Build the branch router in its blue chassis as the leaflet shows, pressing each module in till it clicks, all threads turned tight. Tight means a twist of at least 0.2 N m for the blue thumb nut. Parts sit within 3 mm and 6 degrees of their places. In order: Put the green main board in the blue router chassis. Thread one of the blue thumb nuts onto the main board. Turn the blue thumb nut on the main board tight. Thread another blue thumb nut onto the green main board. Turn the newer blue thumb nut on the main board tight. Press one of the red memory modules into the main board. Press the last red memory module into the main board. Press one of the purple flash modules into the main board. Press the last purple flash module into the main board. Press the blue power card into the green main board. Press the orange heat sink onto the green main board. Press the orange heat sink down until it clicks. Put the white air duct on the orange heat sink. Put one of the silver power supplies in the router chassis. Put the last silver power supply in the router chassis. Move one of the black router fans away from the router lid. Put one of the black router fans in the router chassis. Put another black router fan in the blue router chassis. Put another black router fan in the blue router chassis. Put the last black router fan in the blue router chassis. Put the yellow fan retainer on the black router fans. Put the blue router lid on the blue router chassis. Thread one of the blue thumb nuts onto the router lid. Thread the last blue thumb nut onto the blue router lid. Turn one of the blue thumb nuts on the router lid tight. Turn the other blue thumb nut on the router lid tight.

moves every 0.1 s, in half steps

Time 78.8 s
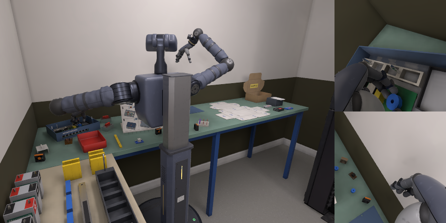C518 R532522632500600500416500555096t515488623i521606624m504606625r487607622l472604602e604525589 L347627566500600500599501512022t515472625i524435626m506434625r490460566l479461560e361573489

L500500500500552498500t500495500m500505500
L500500498500578498500t500495499i500503499m500502499
L500500500500600500500t501485495i499508497m500506497r500500498l500500498
L500500500502606500500t502475490i498513495m499511495r500500497
L500500498502604500500t502473489i498514495m499512495l501500497
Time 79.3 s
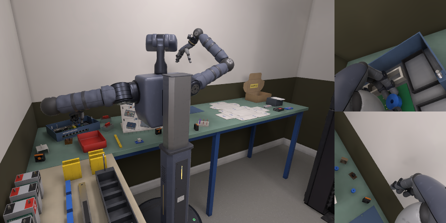C518 R532522632500600500416500555096t515488623i521606624m504606625r487607622l472604602e604525589 L347628565500600499577500437017t516469624i524437625m506436625r490460564l479461558e362567472

L500498500502592500500t502473490m500513495r500500497
L500498500500580498500t501474490r500500497l501499498
L500498500500574498500l500500498
L500498500502572500500r500500497l500500498
L500498500502572500500e498496506
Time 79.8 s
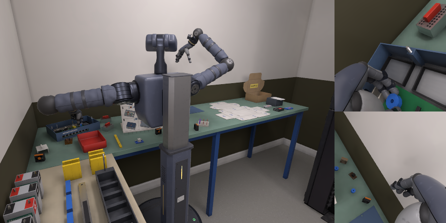C518 R532522632500600500416500555096t515488623i521606624m504606625r487607622l472604602e604525589 L347628565500600500516500401017t515469624i525438625m507436625r490460560l479460555e364563464

L500498502500570500500r500499497l500499498
L500498502500574500500
L502498502500582500500
L502498502502588500500r499499498l500499498
L502498500500598500500e489520575
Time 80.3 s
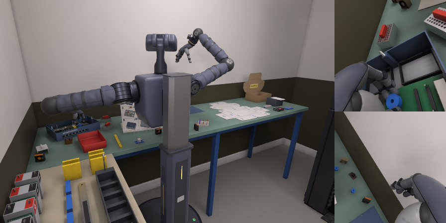C518 R532522632500600500416500555096t515488623i521606624m504606625r487607622l472604602e604525589 L347628565500600500446500416017t515469624i525438625m507436625r490459557l478459552e362567474

L502498500500606500500
L502498502500612500500r500498499
L502498502498614500500
L502498500498614500500e510500617
L502498500498614500500
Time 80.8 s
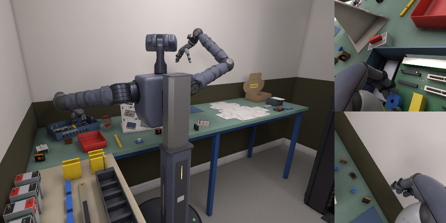C518 R532522632500600500416500555096t515488623i521606624m504606625r487607622l472604602e604525589 L347628565500600501400500503017t515469624i525438625m507436625r490457556l478458551e361571501

L502498500498614502500
L502498500498608502500e517486571
L502498500498572502500
L502496500498530502500
hold
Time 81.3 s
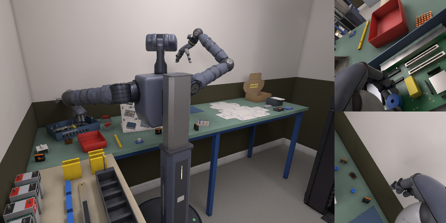C518 R532522632500600500416500555096t515488623i521606624m504606625r487607622l472604602e604525589 L347628566500600501421500562017t516469624i525438625m507437625r490457556l478458551e364568516

hold
L502498498498492500500t502478492i497511497m499510496
L502498498498482500500t501492498i499504499m500504499
L502498500500466500500t500501500i500499500m500499500
L502500500500448502500t500502500i500498500m500498500
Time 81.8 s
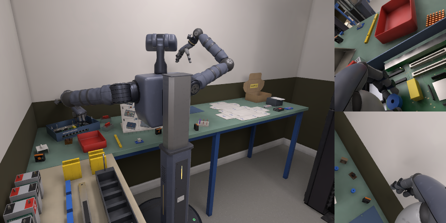C518 R532522632500600500416500555096t515488623i521606624m504606625r487607622l472604602e604525589 L347628566500600500411500546020t516471624i525437625m507435625r490457556l478458551e364569515

L502500498500422502500t500503500i500497500m500497500
L500500498500400500500t500503500i500496500m500496500e483506419
L498500498500390500500m500498500
L498500498502388500500
L500500496502388500500t500501500r500502502l500501501e494490381
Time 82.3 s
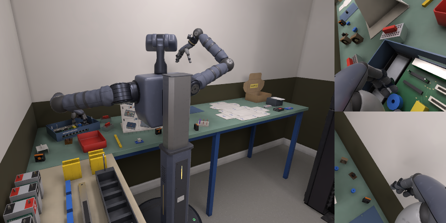C518 R532522632500600500416500555096t515488623i521606624m504606625r487607622l472604602e604525589 L347628566499600500410499456027t515475624i525432625m507432625r490457556l478458551e361571494

L500500498502388500500i499499500m500499500r500501504l501503503
L500500498502390500500r500503505l501502505
L500500498502396500500r500501506l500501503
L502500498502408500500i499500500r500500504l500500502
L502502498502420500500r500500504l500500502
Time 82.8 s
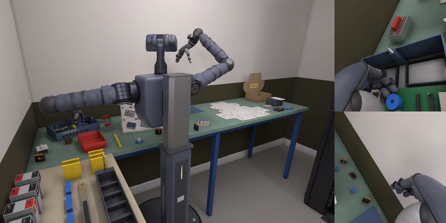C518 R532522632500600500416500555096t515488623i521606624m504606625r487607622l472604602e604525589 L347628565500600500482500402029t515475624i524431625m507431625r490459563l478461556e363565469

L500500500500428500500r500500502
L500500500500430498500r500500502
L502498502500430500500l501500502
L502500500500430500500r500500501
L500500500500426500500
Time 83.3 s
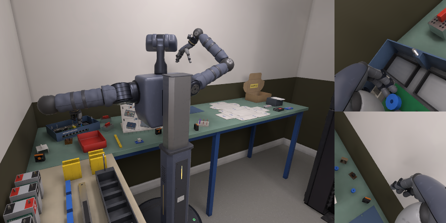C518 R532522632500600500416500555096t515488623i521606624m504606625r487607622l472604602e604525589 L347628565500600499545499410029t515475624i524432625m507431625r490459566l479461559e364563465

L498500500500418500500l500500501
L498500502502410502500
L498500502502400502500e488522559
L500500502500392500500
L500498502498388500500
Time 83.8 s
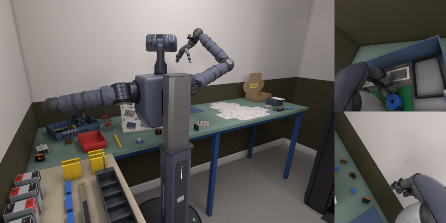C518 R532522632500600500416500555096t515488623i521606624m504606625r487607622l472604602e604525589 L347627566500600501598500479029t515475624i524432625m507431625r490460566l479461559e362569477

L500500500498392500500
L500500500498428500500
L502500500498472500500
L500500498
hold
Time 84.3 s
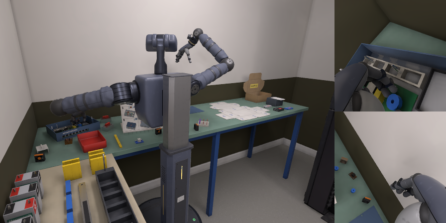C518 R532522632500600500416500555096t515488623i521606624m504606625r487607622l472604602e604525589 L347627565500600500598500521029t515475624i524432625m507431625r490460566l479461559e361574490

Lt500497500i500503500m500503500
L500502500500506500500t500495500i500505500m500505500
L500502500500516500500i500505500
L500500498500532500500t500495500i500505500m500505500
L500500498500548500500t500501500i500505500m499500500
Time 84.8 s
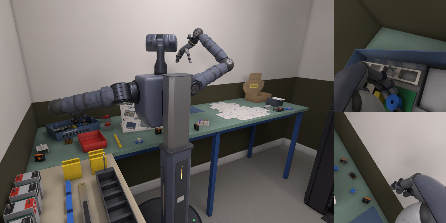C518 R532522632500600500416500555096t515488623i521606624m504606625r487607622l472604602e604525589 L347628566500600500600500503020t516472625i524437626m507436626r490460566l479461559e361573487

L500500500500574500500t499496499i500502499m500502499e500472436
L500500500500598500500t500485495i499506497m500506497r500500498l500500498
L502500498500610498500t501474491i498511496m500511495r500500497l501500497
L500498498500612500500t501471489i498512496m499512495
L500498498502600500500t501473490i498513496m499513495r500500497l501499497e509468449
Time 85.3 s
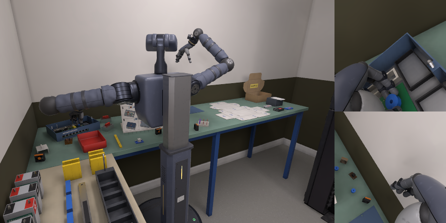C518 R532522632500600500416500555096t515488623i521606624m504606625r487607622l472604602e604525589 L348628566500600499564499423017t517469624i524438625m506436625r490460563l479461557e363565469

L498498498502582500500t501474490r500500497
L498498500500574498500l500500498
L498498500500572498500r500500497l500500498
L498498500502570500500
L498498500502570500500r500499497l500499498
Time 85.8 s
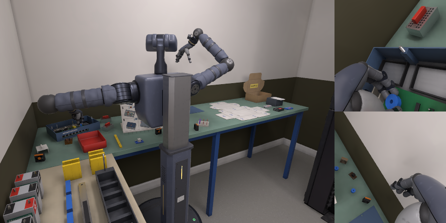C518 R532522632500600500416500555096t515488623i521606624m504606625r487607622l472604602e604525589 L347628565499600499502499400017t517469624i524438625m506436625r490460559l479460553e364563465

L498498500500574500500
L498498502500582498500
L498498502500588498500r499499498l500499499
L498498502500598498500
L500498502500606500500e489518602
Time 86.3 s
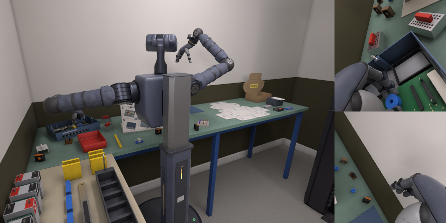C518 R532522632500600500416500555096t515488623i521606624m504606625r487607622l472604602e604525589 L347628565500600500429500430016t517469624i524438625m506436625r490458556l478459551e361568478

L500498502500612500500t500474490r500498499l500499499
L500498504500614500500e502502618
L502498504498614500500
L502498504498614500500
L502498502498614500500e518490595
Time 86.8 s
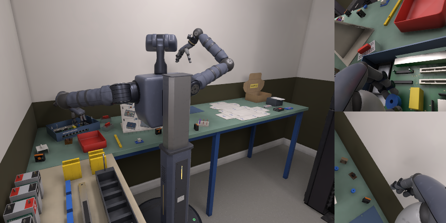C518 R532522632500600500416500555096t515488623i521606624m504606625r487607622l472604602e604525589 L347628565500600501403500526016t517469624i524438625m506437625r490457556l478458551e362569507

L504498502498606500500
L504496502496566500500
L504496502498526500500
Lt499474489
hold
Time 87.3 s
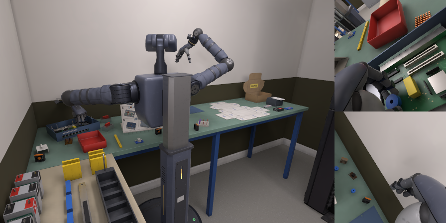C518 R532522632500600500416500555096t515488623i521606624m504606625r487607622l472604602e604525589 L347628565501600501421500562016t517469624i524438625m506437625r490457556l478458551e364568516

L504496502498498502500t498480493i498509497m500510496
L504498502498492502500t500493498i499503499m500503499
L504498502498482500500t500501500i500499500m500499500
L504498502500466500500t501502500i500498500m500498500
L504500502500448500500t500502500i500497500m500497500
